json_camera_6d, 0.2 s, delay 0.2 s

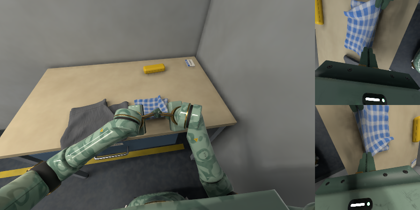R 50 50 561, -23 8 97, -12 -99 5, 2. L -65 59 550, 11 3 99, 12 99 -5, 2. Base. Head -6 52. Camera 1318, 0 -62 -78
{"right": {"position": [0.050, 0.050, 0.561], "rotation": [-0.966, 0.106, -0.235, -0.121, -0.991, 0.050], "gripper": 0.002}, "left": {"position": [-0.065, 0.059, 0.550], "rotation": [0.986, -0.127, -0.106, 0.123, 0.991, -0.047], "gripper": 0.002}, "base": [0.000, 0.000, 0.000], "head": [-0.100, 0.902]}

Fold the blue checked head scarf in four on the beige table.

{"right": {"position": [0.054, 0.079, 0.558], "rotation": [-0.965, 0.120, -0.233, -0.117, -0.993, -0.029], "gripper": 0.000}, "left": {"position": [-0.062, 0.089, 0.549], "rotation": [0.989, -0.108, -0.105, 0.112, 0.993, 0.032], "gripper": 0.000}, "base": [0.000, 0.000, 0.000], "head": [-0.100, 0.902]}
